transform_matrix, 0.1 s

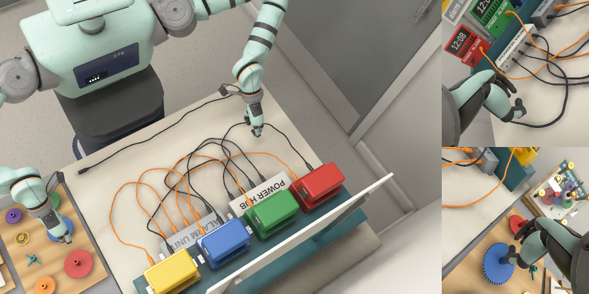R 426 -302 50, -4 0 -100, 100 3 -4, 7, tips 14 26 91, 15 54 92, 5 37 62. L 403 318 59, -3 -1 -100, -100 4 3, 7, tips 15 -25 90, 15 -54 92, 5 -36 62. Base. Camera 846 -162 1290, -32 27 -91, 50 86 8
right matrix: -0.031 0.999 -0.036 0.426 1.000 0.031 -0.002 -0.302 -0.001 -0.036 -0.999 0.050; gripper: 0.007; thumb: 0.014 0.026 0.091; index: 0.015 0.054 0.092; middle: 0.005 0.037 0.062
left matrix: -0.042 -0.999 -0.033 0.403 -0.999 0.043 -0.008 0.318 0.010 0.033 -0.999 0.059; gripper: 0.007; thumb: 0.015 -0.025 0.090; index: 0.015 -0.054 0.092; middle: 0.005 -0.036 0.062
base: 0.000 0.000 0.000

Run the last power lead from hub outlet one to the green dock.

right thumb: 0.015 0.025 0.090; index: 0.014 0.053 0.092
left matrix: 0.027 -0.999 -0.035 0.402 -1.000 -0.027 0.002 0.334 -0.003 0.035 -0.999 0.050; thumb: 0.015 -0.026 0.090; middle: 0.005 -0.037 0.063
